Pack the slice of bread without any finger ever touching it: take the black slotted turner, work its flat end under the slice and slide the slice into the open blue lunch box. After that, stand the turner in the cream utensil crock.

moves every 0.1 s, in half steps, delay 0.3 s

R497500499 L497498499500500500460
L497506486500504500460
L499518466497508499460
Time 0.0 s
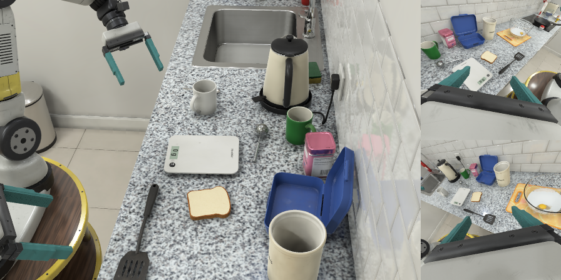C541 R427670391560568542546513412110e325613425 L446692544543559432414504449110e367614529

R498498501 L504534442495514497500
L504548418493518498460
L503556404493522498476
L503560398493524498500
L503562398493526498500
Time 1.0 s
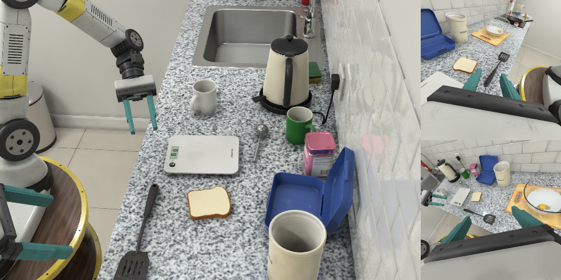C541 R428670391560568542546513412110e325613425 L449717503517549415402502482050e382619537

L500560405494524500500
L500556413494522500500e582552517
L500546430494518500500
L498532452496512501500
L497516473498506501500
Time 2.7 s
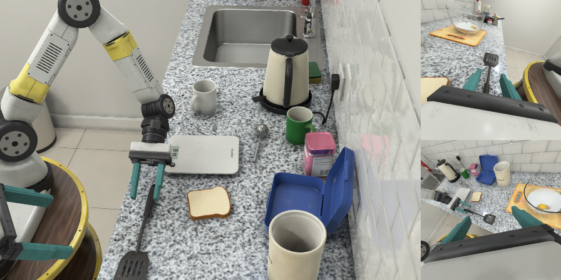C541 R428670391560568542546513412110e325613425 L449738469490540409401500511050e412636543

L497544480
L497542484
L498538488
L497534491502500499500
L496520495
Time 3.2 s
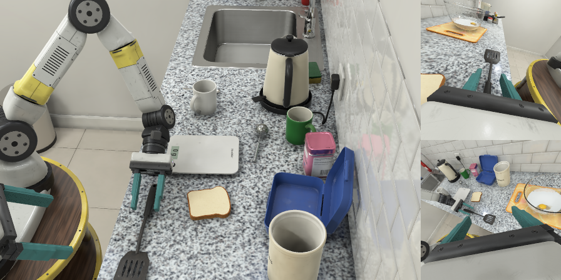C541 R428670391560568542546513412110e325613425 L449746466490540409401500511050e417640544

hold
hold
L498498501500500500460
L499498498500500500460
L499500498499500498460
L498500501
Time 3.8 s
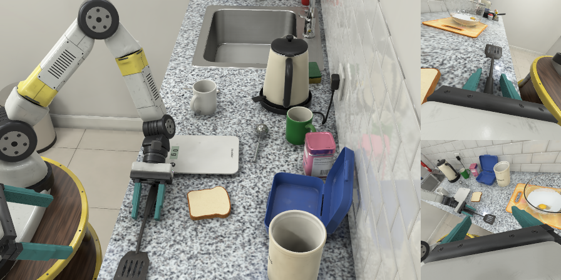C541 R427670391560568542546513412110e325613425 L449752464489541409401500511050e422645545

L496498501500500500500
L498498501500500500464
hold
hold
hold
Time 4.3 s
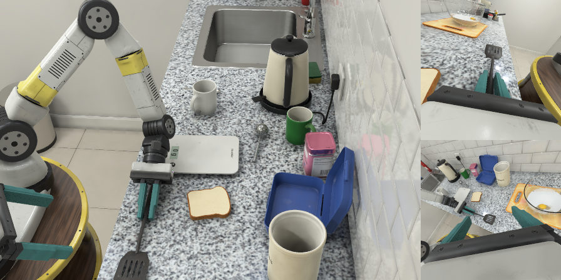C541 R428670391560568542546513412110e325613425 L449752464490541409401500511019e422646545

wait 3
L498478507504498501500
L498458520508492499500
L499450540516482499500
L502452561525474500500
L500452570528470501500
L498452570528468501500
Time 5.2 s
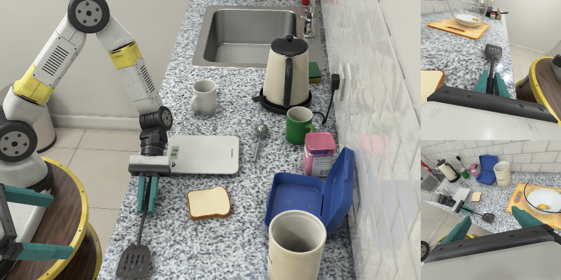C541 R428670391560568542546513412110e325613425 L449745469496547412400500504019e412635542

L498452570528468503500
L498450568527468506500
L495450567526468508500
L493452566524468509500
L494454563522468509500
